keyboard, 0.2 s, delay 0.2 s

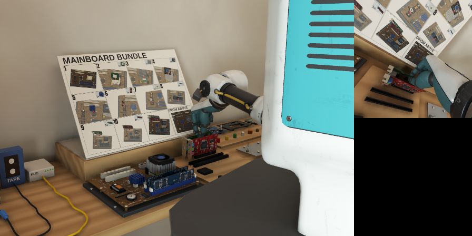R 73 360 1145, -6 99 10, -55 -12 83, 0, tips 15 41 124, 17 53 126, 6 43 72, -10 40 64, -21 39 57. Base. Camera 432, 0 26 97, 100 -1 0

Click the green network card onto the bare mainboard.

> a25 r13 s21 middle 0 0 -1 ring 0 0 -1 little -1 0 -1
